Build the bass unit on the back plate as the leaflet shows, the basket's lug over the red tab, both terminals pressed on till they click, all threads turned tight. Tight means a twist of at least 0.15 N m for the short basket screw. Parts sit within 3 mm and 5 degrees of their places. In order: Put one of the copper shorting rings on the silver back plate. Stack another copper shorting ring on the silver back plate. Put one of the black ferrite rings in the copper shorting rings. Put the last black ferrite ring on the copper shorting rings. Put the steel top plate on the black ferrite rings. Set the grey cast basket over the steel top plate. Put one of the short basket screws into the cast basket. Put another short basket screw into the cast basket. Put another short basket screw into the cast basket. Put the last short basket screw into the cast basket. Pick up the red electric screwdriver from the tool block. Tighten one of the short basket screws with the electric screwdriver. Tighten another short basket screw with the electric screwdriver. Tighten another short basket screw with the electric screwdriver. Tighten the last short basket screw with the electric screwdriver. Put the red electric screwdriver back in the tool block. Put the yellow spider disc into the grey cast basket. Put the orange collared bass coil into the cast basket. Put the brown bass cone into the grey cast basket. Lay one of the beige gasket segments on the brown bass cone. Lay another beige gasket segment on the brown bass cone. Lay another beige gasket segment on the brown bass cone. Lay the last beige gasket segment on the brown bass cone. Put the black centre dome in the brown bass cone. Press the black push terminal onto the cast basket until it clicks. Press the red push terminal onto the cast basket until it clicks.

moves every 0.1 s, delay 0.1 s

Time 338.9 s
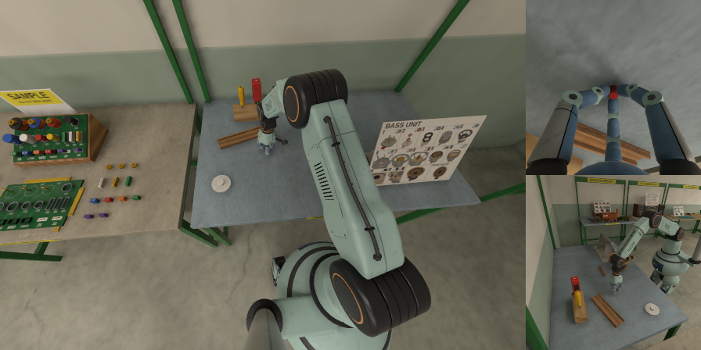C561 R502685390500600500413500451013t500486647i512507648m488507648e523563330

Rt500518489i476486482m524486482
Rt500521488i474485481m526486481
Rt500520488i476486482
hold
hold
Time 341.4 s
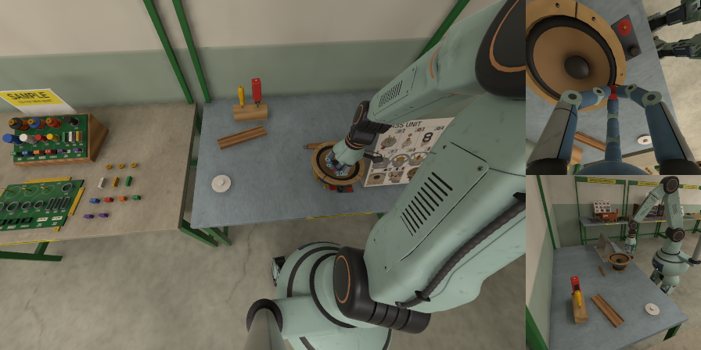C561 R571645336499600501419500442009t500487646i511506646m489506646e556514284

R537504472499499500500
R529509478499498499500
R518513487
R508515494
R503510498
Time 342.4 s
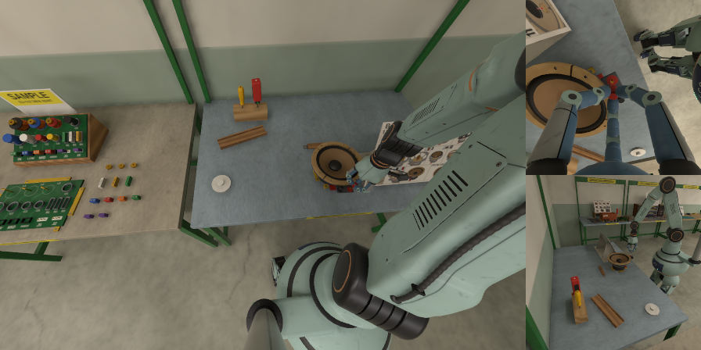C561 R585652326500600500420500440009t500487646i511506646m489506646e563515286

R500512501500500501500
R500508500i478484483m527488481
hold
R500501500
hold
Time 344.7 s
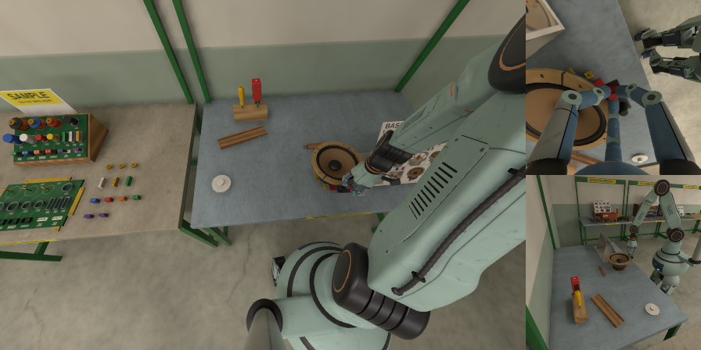C561 R585660326499600500420500440009t500487645i511506646m489506646e567519292

hold
Ri477485483m525487482
R500503499
R500501499
R500499500
R500498500
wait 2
Rt500510495i488492493m514493492
Rt500499500i499500500m501500500
R500500499t500498500i502501500m498501500
Rt500496500i503502500m497502500
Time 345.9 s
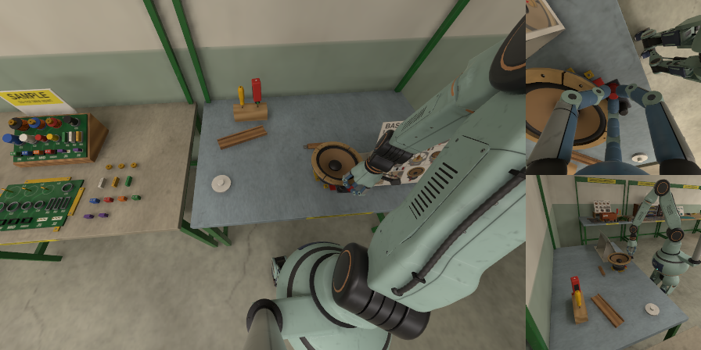C561 R585659326499600500420499440012t500485646i512507647m488507647e566519292

R500500500
hold
Ri502501500m498501500
Rt500499500i502501500m498501500
R500499500i502501500m498501500
R500492500t500499501
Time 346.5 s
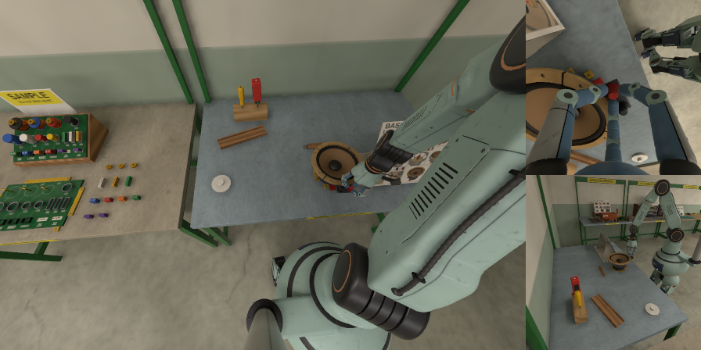C561 R585659326499600500420499440020t500482646i516509646m484509647e566519292

R500483500t500494501i506503500m494504500
R500472499t500482500i516509500m484509500
R500464499t500477500i520512500m480512500
R500459500
R500458501
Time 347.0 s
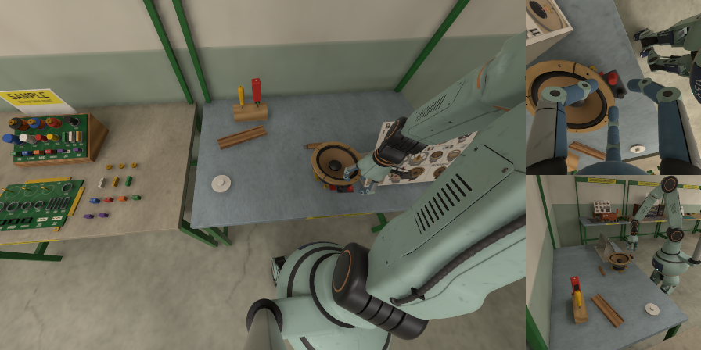C561 R585643326499600501420500440062t500460647i534519647m467519647e560512278

R500462500
R500467500
R501475501
R501484501
R500493500
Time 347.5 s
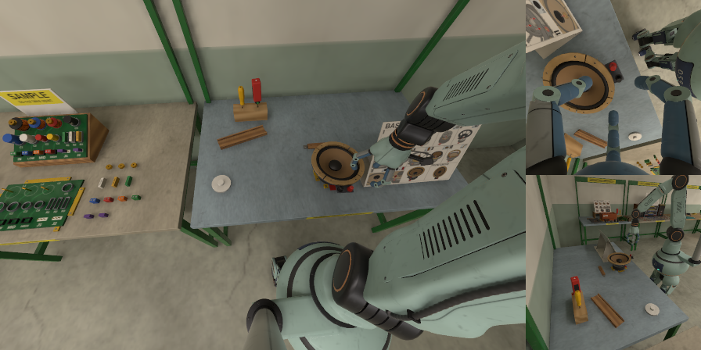C561 R585627326499600500420500440070t500457647i537522646m463521647e555508267

R500498500
hold
hold
hold
hold
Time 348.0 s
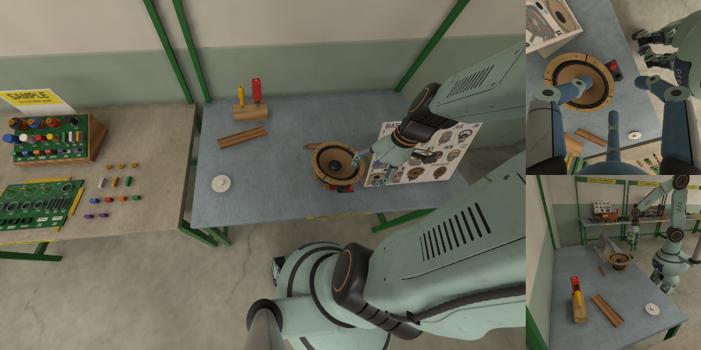C561 R585626326499600500420499440070t500457647i537522646m463521647e554508267

hold
hold
hold
hold
hold
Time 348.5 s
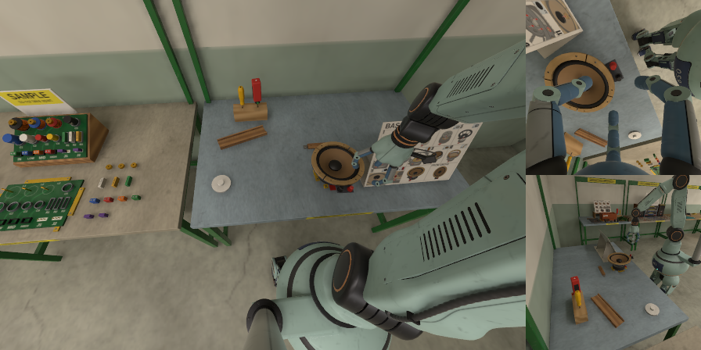C561 R585626326499600500420499440070t500457647i537522646m463521647e554508267

done
